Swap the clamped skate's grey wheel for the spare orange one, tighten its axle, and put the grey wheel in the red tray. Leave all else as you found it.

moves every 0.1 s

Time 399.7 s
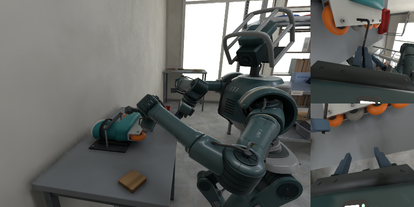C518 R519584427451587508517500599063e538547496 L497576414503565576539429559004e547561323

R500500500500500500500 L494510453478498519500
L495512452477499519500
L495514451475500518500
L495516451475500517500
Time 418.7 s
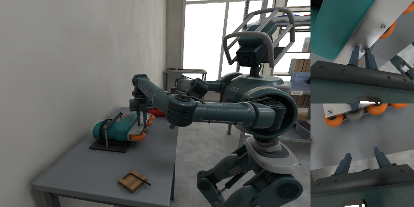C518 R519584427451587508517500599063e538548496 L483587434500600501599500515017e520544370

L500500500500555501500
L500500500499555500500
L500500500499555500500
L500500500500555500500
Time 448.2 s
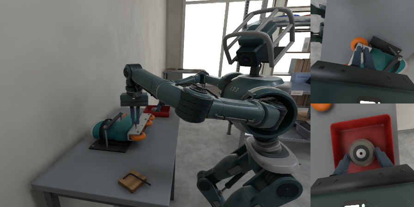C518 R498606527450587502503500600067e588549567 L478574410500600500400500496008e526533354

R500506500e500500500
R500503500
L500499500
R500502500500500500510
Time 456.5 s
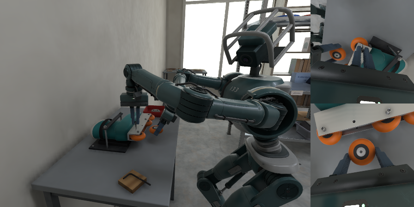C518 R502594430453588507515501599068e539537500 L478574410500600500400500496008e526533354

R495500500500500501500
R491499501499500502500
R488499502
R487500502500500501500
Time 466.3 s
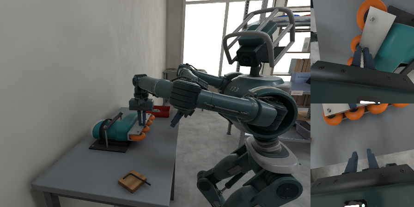C518 R520584427452587508515500599026e541529498 L483587434500600501402500520008e523531370

L499500500499553501500
L499500500500555501500
L499500500500555501500
L499500500500555501500
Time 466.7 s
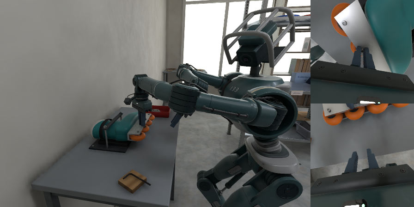C518 R520584427452587508515500599026e541529498 L483587434500600501448499586008e522533369

L499500500500554501500
L499500500500554501500
L499500500500555501500
L499500500500555501500
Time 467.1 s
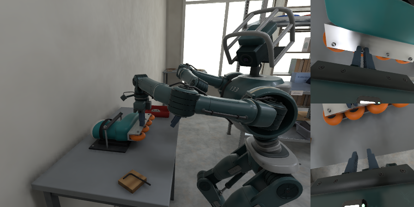C518 R520584427452587508515500599026e541529498 L483587434500600501528499596008e522536369

L499500500500555501500
L499500500500555501500
L499500500500555501500e500500500
L499500500500555501500
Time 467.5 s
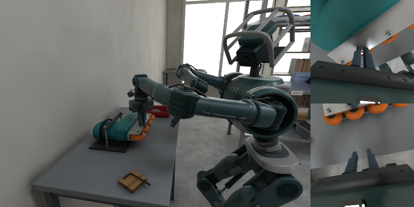C518 R520584427452587508515500599026e541529498 L483587434500600502590499544008e521537369

L499500500499555501500
L499500500500555501500
L499500500500555501500
L499500500500555501500
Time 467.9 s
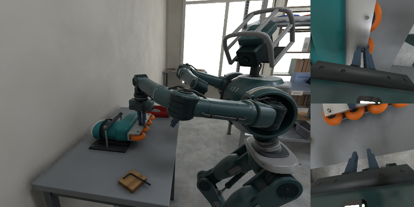C518 R520584427452587508515500599026e541529498 L483587434500600501593501463008e521538369

L500500500500555501500
L500500500500555501500
L500500500499555501500
L500500500499555501500
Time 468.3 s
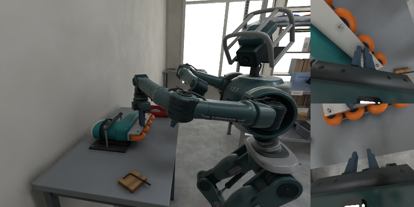C518 R520584427452587508515500599026e541529498 L483587434499600501536501407008e521540369

L500500500499555500500
L500500500499555500500
L500500500500555500500
L500500500500551500500
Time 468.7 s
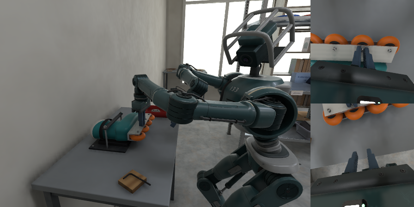C518 R520584427452587508515500599026e541529498 L483587434500600502456501410008e521541369

L500500500500531501500
L500500500500511501500
hold
hold
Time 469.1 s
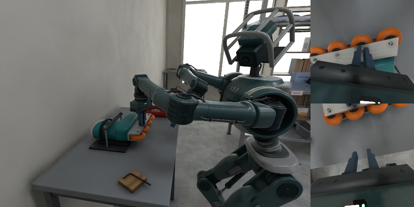C518 R520584427452587508515500599026e541529498 L483587434500600502440501420008e521542369

L500500500500477500510e500496501
L500500500500454499509
L500500500500446499500
L500500500500445499500
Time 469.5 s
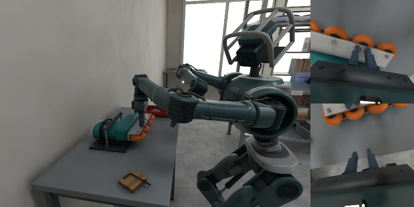C518 R520584427452587508515500599026e541529498 L483587434500600501500501400017e521541369

L500499500500445500500
L500500500501445500500
L500500500501445500500e501496498
L500500500500445499500
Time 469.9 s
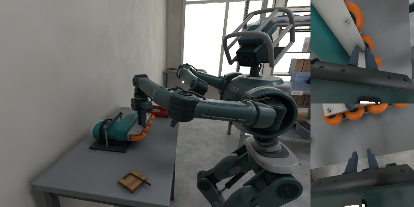C518 R520584427452587508515500599026e541529498 L483587434500600501574501433017e521540369

L500499500500445499500
L500500500500445500500
L500500500501445500500
L500500500501445500500
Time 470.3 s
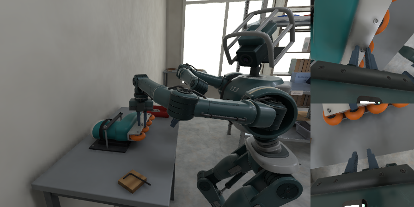C518 R520584427452587508515500599026e541529498 L483587434500600501600500509017e521538369

L500500500500445499500e501494501
L500500500500445499500
L500500500500445500500
L500500500500445500500
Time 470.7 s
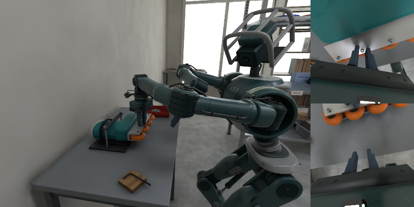C518 R520584427452587508515500599026e541529498 L483587434500600501560499580017e521536369

L500500500501445500500
L500500500501445500500
L500500500500445499500
L500500500500445499500e502492501
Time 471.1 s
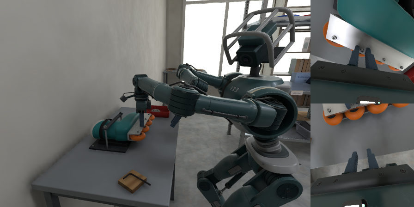C518 R520584427452587508515500599026e541529498 L483587434500600501482499598017e522535369

L500500500500445499500
L500499500501445500500
L500500500500445500500
L500500500500445499500
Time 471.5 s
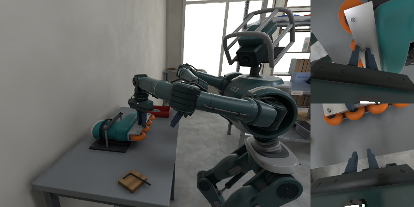C518 R520584427452587508515500599026e541529498 L483587434500600501415499553017e522532369

L500500501501445499500
L500500500501449500500
L500500500500468500500
hold
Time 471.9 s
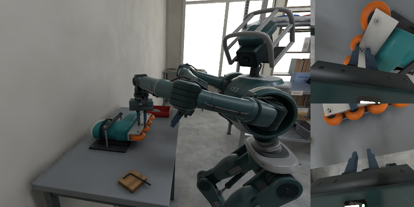C518 R520584427452587508515500599026e541529498 L483587434499600501400500496017e523531369

hold
L500501500500500500500
L500501500500500500483
L500500500
hold
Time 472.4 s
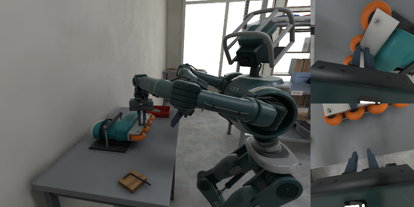C518 R520584427452587508515500599026e541529498 L483587434500600501400500496009e523531370

hold
L499500500500512500500
L499500500500534500500
L499500500500550501500
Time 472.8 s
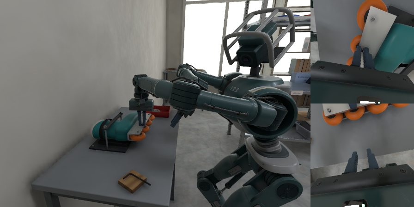C518 R520584427452587508515500599026e541529498 L483587434500600501402500519008e522532370

L499500500500555501500
L499500500500555501500
L499500500500555501500
L499500500500556501500
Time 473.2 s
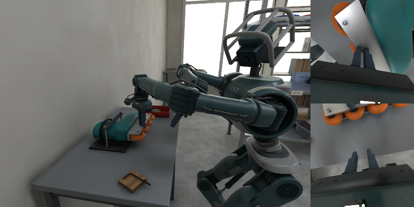C518 R520584427452587508515500599026e541529498 L483587434500600501447499585008e522534369

L499500500500556501500
L499500500500555501500e500500500
L499499500500555501500
L499499501500555501500
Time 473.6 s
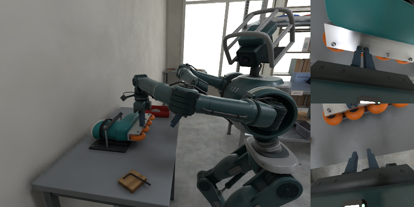C518 R520584427452587508515500599026e541529498 L483587434500600501527499596008e522535369

L499499501500556501500
L499499501500556501500
L499499501500555501500
L499499501501555501500
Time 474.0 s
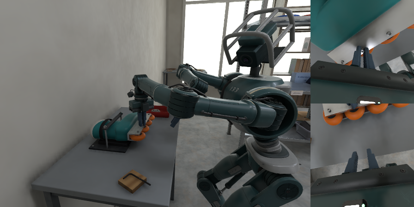C518 R520584427452587508515500599026e541529498 L483587434500600500590500545008e521537369

R500500500 L499499501501555501500
L499499501500556501500
L499499501500556501500
L499499501500555501500
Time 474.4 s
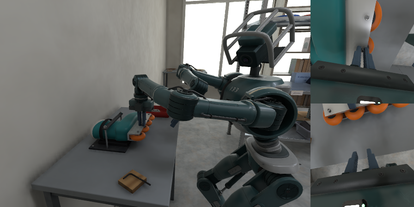C518 R520584427452587508515500599026e541529498 L483587434500600501593500464008e521539369

L500499501500555501500
L500499501500555501500
L500499501500555500500
L500499501500556500500e500498501
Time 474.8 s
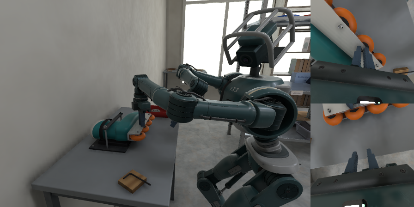C518 R520584427452587508515500599026e541529498 L483587434500600501537501407008e521540369

L500499501500556501500
L500499501500555501500
L500499500500555500500
L500499500500543500500
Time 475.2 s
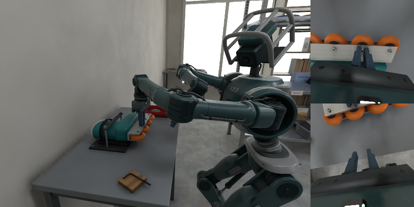C518 R520584427452587508515500599026e541529498 L483587434500600501455501411008e521541369

L500499500500521500500
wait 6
L500498500
hold
hold
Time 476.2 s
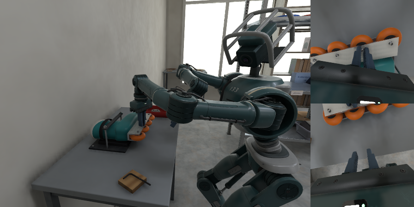C518 R520584427452587508515500599026e541529498 L483587434500600501440501420008e521541369

L500498500501477500510
L500498500501454500509
L500498500500446500500
L500498500500445500500
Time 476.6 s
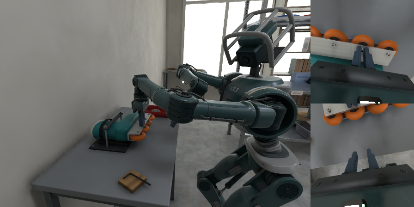C518 R520584427452587508515500599026e541529498 L483587434500600501490501401008e521541369

L500498500501445500500
L500499500501445500500
L500501500500445499500
L500501500500445499500e501496500
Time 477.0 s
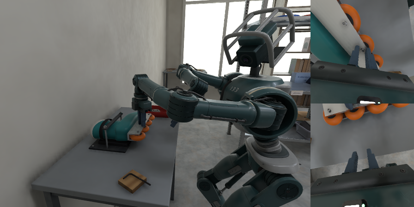C518 R520584427452587508515500599026e541529498 L483587434500600501567501425017e521540369

L500500500501445499500
L501500500501445499500
L500500500500445500500
L500500500500445500500
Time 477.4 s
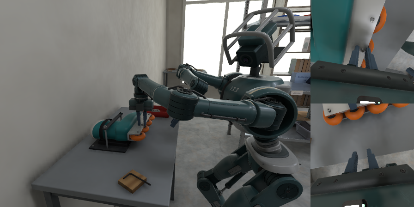C518 R520584427452587508515500599026e541529498 L483587434500600501600500499017e521538369

L500500500500445500500e501494500
L500500500501445499500
L500500500501445499500
L500501500500445499500
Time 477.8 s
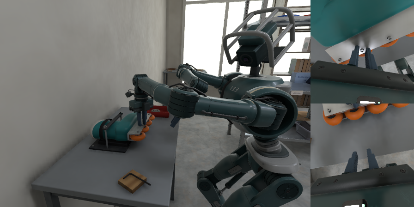C518 R520584427452587508515500599026e541529498 L483587434500600502568499573017e521537369

L500500500500445500500
L500500500500445500500
L500499500501445499500
L500500500501445499500e502492500
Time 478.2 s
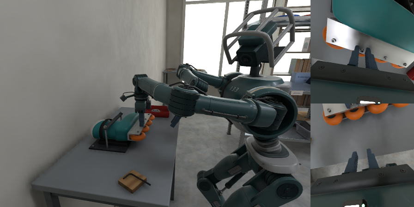C518 R520584427452587508515500599026e541529498 L483587435500600502492498600017e522535369

L500500500500445500500
L500500501500445500500
L500500500500445499500
L500500500500445499500
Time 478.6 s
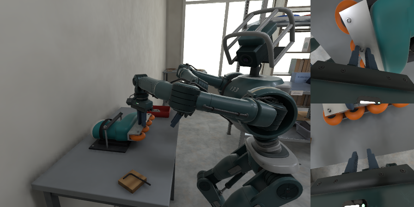C518 R520584427452587508515500599026e541529498 L483587434500600501421499561017e522532370

L500499500501445499500
L500500500501449500500
L500500500500468500500
hold
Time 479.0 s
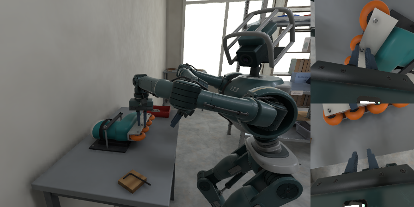C518 R520584427452587508515500599026e541529498 L483587434499600501400499497017e523531370

L500500500
L500500499500500500483
hold
L500500500
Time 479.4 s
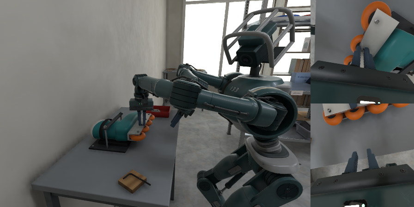C518 R520584427452587508515500599026e541529498 L483587434500600501400500496009e523531370

hold
L500500500500504500500
L500500500500523500500
L500500500500544500500
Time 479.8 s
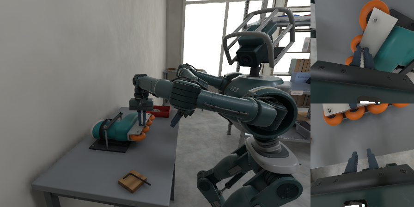C518 R520584427452587508515500599026e541529498 L483587434500600501401500511009e523531369

L499500500500553501500
L499500500500554501500
L499500500499555501500
L499500500499555501500
